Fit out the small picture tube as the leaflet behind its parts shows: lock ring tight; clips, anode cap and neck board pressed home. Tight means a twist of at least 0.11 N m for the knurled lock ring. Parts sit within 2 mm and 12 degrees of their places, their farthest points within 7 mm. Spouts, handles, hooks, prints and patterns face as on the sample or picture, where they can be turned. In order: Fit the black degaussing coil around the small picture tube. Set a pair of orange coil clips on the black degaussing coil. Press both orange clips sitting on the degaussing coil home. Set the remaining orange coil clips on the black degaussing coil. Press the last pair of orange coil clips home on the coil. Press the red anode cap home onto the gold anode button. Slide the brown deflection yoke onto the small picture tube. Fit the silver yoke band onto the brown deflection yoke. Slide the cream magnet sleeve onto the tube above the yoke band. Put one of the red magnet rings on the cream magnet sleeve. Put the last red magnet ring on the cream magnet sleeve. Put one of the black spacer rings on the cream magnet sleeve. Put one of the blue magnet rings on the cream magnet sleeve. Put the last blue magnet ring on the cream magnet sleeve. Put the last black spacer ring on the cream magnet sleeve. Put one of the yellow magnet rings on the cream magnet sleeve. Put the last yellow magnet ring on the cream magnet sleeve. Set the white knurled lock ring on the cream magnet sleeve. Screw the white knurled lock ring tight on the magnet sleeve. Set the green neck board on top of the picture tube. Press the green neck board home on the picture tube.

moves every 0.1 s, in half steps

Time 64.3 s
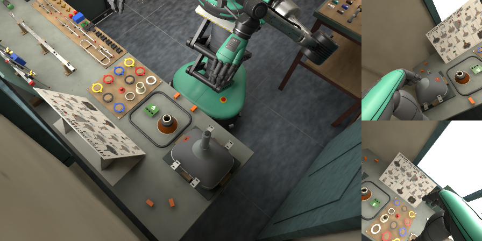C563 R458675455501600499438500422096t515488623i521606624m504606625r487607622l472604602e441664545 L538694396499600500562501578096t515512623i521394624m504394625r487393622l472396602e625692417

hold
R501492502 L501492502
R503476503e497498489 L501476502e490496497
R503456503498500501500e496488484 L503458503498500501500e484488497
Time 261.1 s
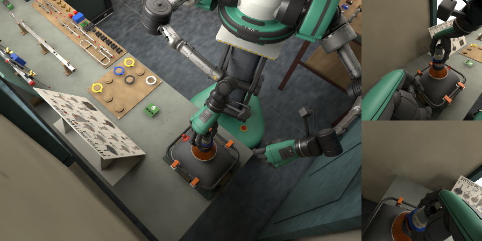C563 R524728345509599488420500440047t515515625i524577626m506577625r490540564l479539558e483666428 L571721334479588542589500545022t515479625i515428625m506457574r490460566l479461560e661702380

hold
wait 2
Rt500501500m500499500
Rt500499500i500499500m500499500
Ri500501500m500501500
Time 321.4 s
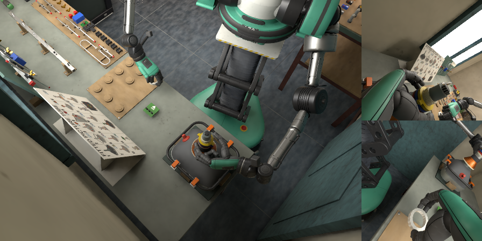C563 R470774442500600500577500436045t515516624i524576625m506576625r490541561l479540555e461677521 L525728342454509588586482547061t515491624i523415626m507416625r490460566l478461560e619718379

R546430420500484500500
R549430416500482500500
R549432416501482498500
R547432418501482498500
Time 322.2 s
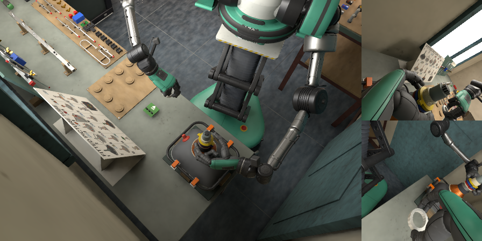C563 R489746407499600501590501456045t515516624i524576625m506576625r490541561l478540555e454685496 L525728342454509588586482547061t515491624i523415626m507416625r490460566l478461560e619718379

R547432416498482499500e495498401
R547432416500482500500e503498395 Le504496495
R547434418500482500500e512500393
R547432416498482499500e520494393
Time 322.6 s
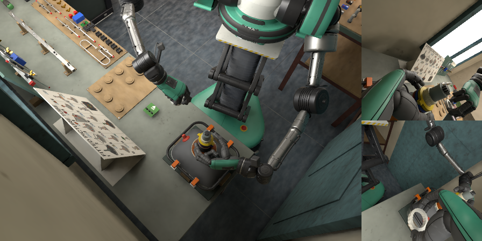C563 R499731388500600501595501470045t515516624i524576625m506576625r490541561l478540555e454685475 L525728342454509588586482547061t515491624i523415626m507416625r490460566l478461560e620717378

R549434416498482499500e527484393
R549434416500482500500
R547436416500482500500
R548436414498482499500
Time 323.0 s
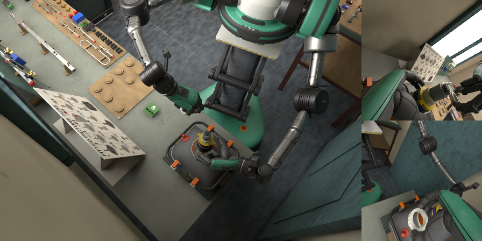C563 R508719372500600501598500481045t515516624i524576625m506576625r490541561l478540555e461681452 L525728342454509588586482547061t515491624i523415626m507416625r490460566l478461560e620718378

R550440414498482501500
R552442413499482502500
R550454414500482500500
R547472424498484499500e597468416
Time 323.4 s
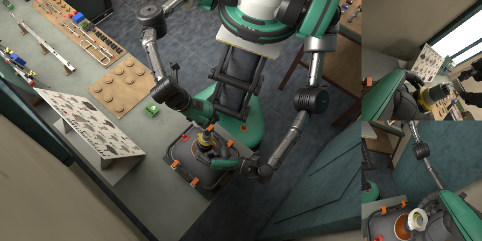C563 R518707354500600501600500494045t515516624i524576625m506576625r490541561l478540555e478676431 L525728342454509588586482547061t515491624i523415626m507416625r490460566l478461560e620718378

R538494440498486501500e586476440
R528506460498490501500
R514512479
R505506491
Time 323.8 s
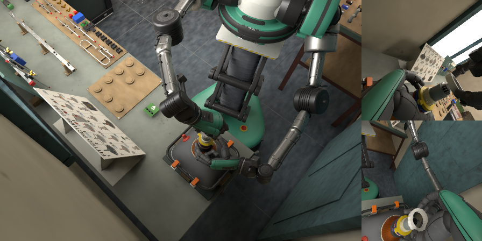C563 R525707345500600501600500502045t515516624i524576625m506576625r490541561l478540555e492673422 L526728342454509588586482547061t515491624i523415626m507416625r490460566l478461560e620718378

hold
hold
hold
R498512501502498501500
R497526503
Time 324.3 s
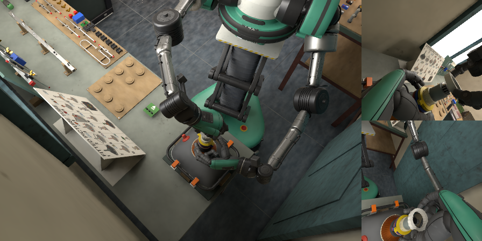C563 R525708345500600500600500502045t515516624i524576625m506576625r490541561l478540555e492673421 L525728342454509588586482547061t515491624i523415626m507416625r490460566l478461560e620718378

R497540503502500499500
R497544503
R499540502
R499530502
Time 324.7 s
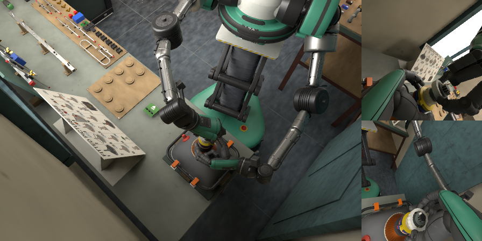C563 R524717345501600502600499502045t515516624i524576625m506576625r490541561l478540555e491678422 L525728342454509588586482547061t515491624i523415626m507416625r490460566l478461560e620718378

R499516502
R499508502
R500502500
R501500498
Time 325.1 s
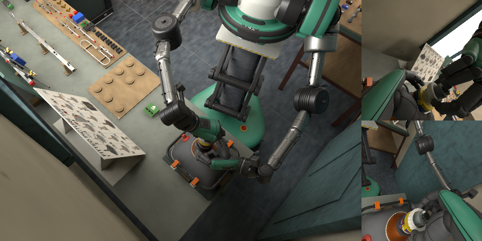C563 R524719346501600502600499502045t515516624i524576625m506576625r490541561l478540555e491679422 L525728342454509588586482547061t515491624i523415626m507416625r490460566l478461560e620718378

hold
R502502499
R502502501
R501502502
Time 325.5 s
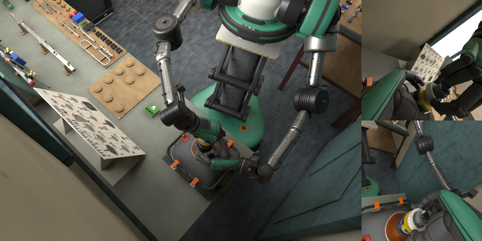C563 R524720345500600502600499502045t515516624i524576625m506576625r490541561l478540555e491679422 L525728342454509588586482547061t515491624i523415626m507416625r490460566l478461560e620718378

hold
R499502502
R499506502
R500508500
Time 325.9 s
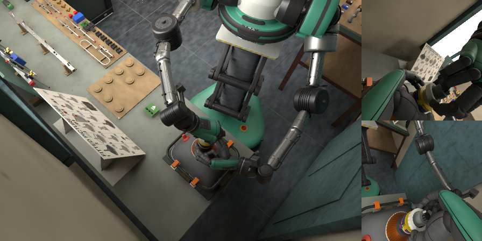C563 R524720346500600501600499502045t515516624i524576625m506576625r490541561l478540555e491680422 L525728342454509588586482547061t515491624i523415626m507416625r490460566l478461560e620718378

R500510500
R500508500
R499506502
hold
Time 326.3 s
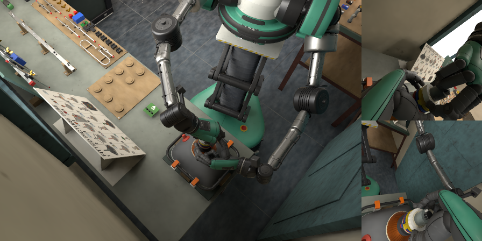C563 R524722345501600501600499502045t515516624i524576625m506576625r490541561l478540555e491680422 L525728342454509588586482547061t515491624i523415626m507416625r490460566l478461560e620718378

Rt502504500m500498500
hold
Rt502506500i499497500 Lt500496500i500502500m500503500
Rt502512499i499494499m500494499r499501499 Lt500491500i500508500m500509500
Rt502519497i499491498m500491498r499501498l501500498 L502500501t500487500i500511500m500512500
R500502500502502501500i499491498r500501497 Lt500489500i500512500m500512500
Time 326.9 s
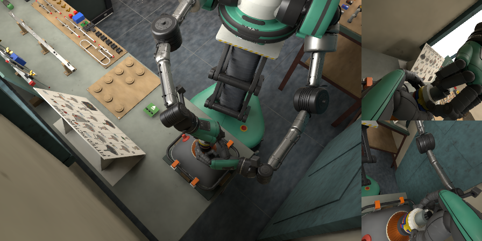C563 R524722345501600501600499502043t515517624i524575625m506576625r490541560l478540555e490680422 L525728342454509588586482547051t515486625i523420626m507421626r490460566l478461560e620718378

Rt502520496i499490498m500490498l500501498 Lt500498500i500500499m500502499
R500502500r500501498l500501498 Lt501491498i499502499m499506497r500500498l501500498
R499504502r500501498 Lt502484497i499505499m499509497r500500497
R499504502500502500500 Lt502482496i499507499m499510497r500500497l501500497
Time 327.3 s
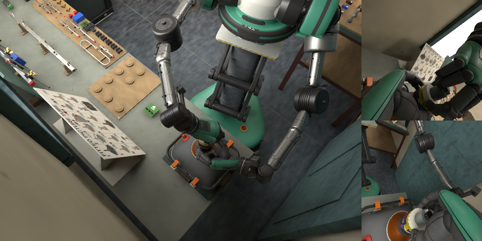C563 R524722345500600502600500501042t516518624i524575625m506575625r490542557l478541552e491680422 L526728342454509588586482547047t515483624i523422625m506421625r490460565l479461559e620718378

R500504500500506500500 Lt502482497i499510499m500513497r500500497
R500504500499520502500e472500517 L500500500r500500497l501500498
R500504500499540502500 Lr500500497l500500498
R499504502499570502500 L500500500r500500497l500500498
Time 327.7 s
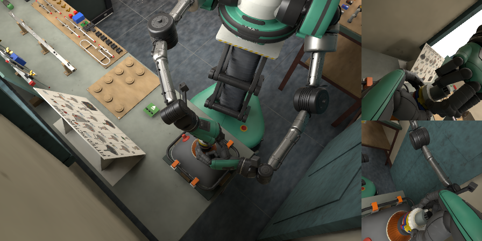C563 R524722345500600502599501487042t516518624i524575625m506575625r490542556l478541552e486680425 L526728342454509588586482547045t514482624i523423625m507422625r490460561l479461555e620718378

R498504501500592500500e419494564 L500502500
R498504501498602499500 Lr500499497l500499498
R499504502500604500500
R499504502500600500500
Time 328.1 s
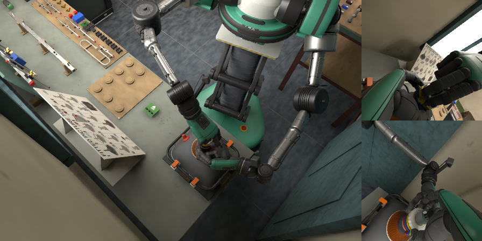C563 R524723345499600502569502428042t516518624i524575625m506575625r490542556l478541552e472677437 L526729342454509588586482547045t515483624i523423625m507422625r490459558l479460553e619718378

R500504500500596500500e486454519 Lt503482497r499499498l500499498
R501504502500596500500e498466506
R501504502500602500500
R500504500500608500500 Lm499512497r500498499l500499499
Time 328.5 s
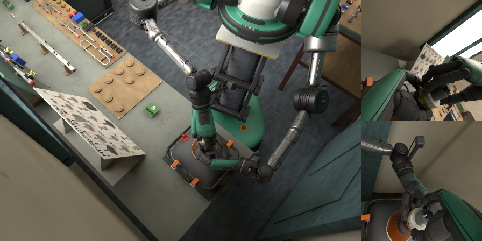C563 R524723345500600501516501401042t516518624i524575625m506576625r490542556l478541552e471670438 L526729342454509588586482547045t515483624i523423625m507422625r490458556l478459551e619718378

R500506500499608502500
R500506500499608502500t500518496r499501499l500500499
R500506500501608502500
R501506498502610501500e586496440
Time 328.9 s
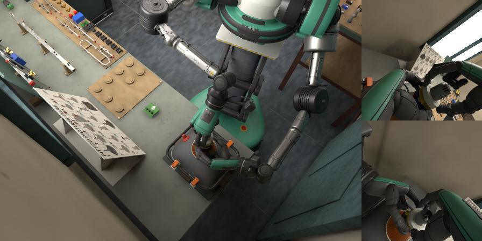C563 R524722345500600500444500417042t516518624i524575625m506575625r490543556l478542551e482668428 L526729342454509588586482547045t515483624i523423625m507422625r490457556l478458550e619718378

R501506498502610501500e593494446
R498504499499608502500
R498504499499608502500
R500506500500596500500
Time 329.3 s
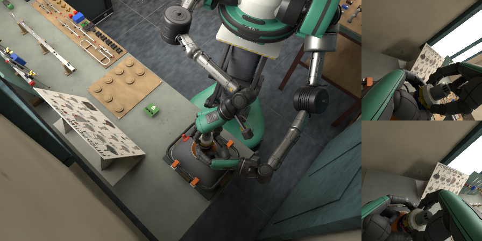C563 R524722345500600500401500488042t515517624i524574625m506574625r490543556l478542551e501669418 L526729342454509588586482547045t515482624i523423625m507422625r490457556l478458550e619717378

R500506500500576500500t502521496i499492499
R499504502502546501500
R500504500502520501500
R500506500500506500500
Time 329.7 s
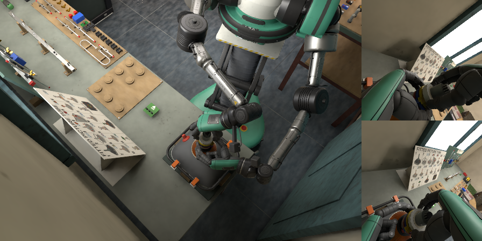C563 R524722345500600501403500524042t515517624i524574625m506574625r490543556l478542551e512672415 L526729342454509588586482547045t515482624i523423625m507422625r490457556l478458550e619717378

hold
hold
R500504500t503519497
Rt501509499i500496499m500496499
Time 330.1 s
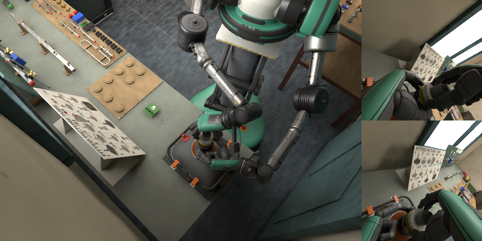C563 R524722345500600500403500525043t515517624i524574625m506575625r490543556l478542551e512672415 L526729342454509588586482547045t515482624i523423625m507422625r490457556l478458550e619717378

R500502500500498500500t499500500i500501500m500500501
R500500500t500499500m500501500
Rt500499500i500502500m500502500
R500498500t500499500i500502500m500502500
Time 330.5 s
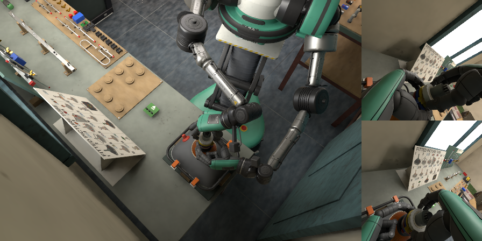C563 R524722345500600500403500525046t515514624i524576625m506576626r490543556l478542551e511672415 L526729342454509588586482547045t516482624i523423625m507422625r490457556l478458550e619717378

R500496500500496500500t500497500i500503500m500503500
R500496500500478500500t500496500i500504500m500504500
R502498501500458500500t500497500
R500500500500430500500t500499500m500503500r500499502l500499501
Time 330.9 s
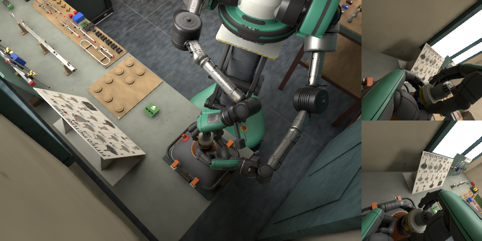C563 R524722345500600500400500504054t515511624i524580625m506580626r490543556l478541551e507671416 L526729342454509588586482547045t516483624i523423625m507422625r490457556l478458550e619717378

R500498500500408500500t500501500i500501500m500501500r500498506l501498505e413478533
R501498502500396500500l501498505
R501498504500394500500t500501500r500499504
R501498502500394500500i500501500r500499503l500500504e414490554
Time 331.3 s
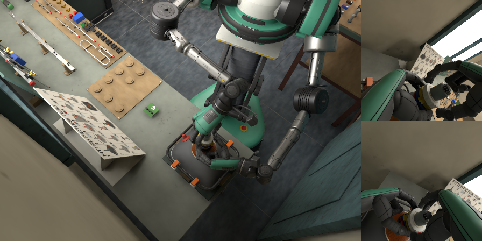C563 R524722345499600501423500436054t515512624i524581625m506581626r490541562l478539556e489668424 L525729342454509588586482547045t516482624i523423625m507422625r490457556l478458550e619718378

R501498502500394500500r500499503
R502500501498392499500r500499503
R500500500498394499500r500500502l501500501e436518554
R500498500499396498500r500500502l501500501
